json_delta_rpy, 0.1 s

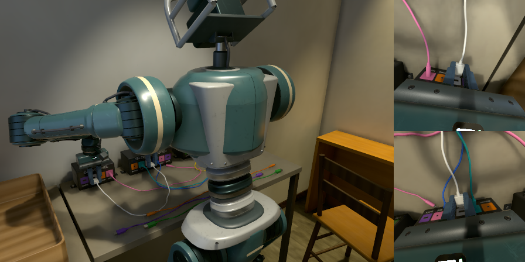R 483 -6 53, 0 0 -100, -1 100 0, 19. L 482 240 52, 0 0 -100, 0 100 0, 19. Base. Camera -525 467 609, 77 -54 -34, -58 -82 1

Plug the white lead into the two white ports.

{"right": {"grip": 0.00}, "left": {"grip": 0.00}}
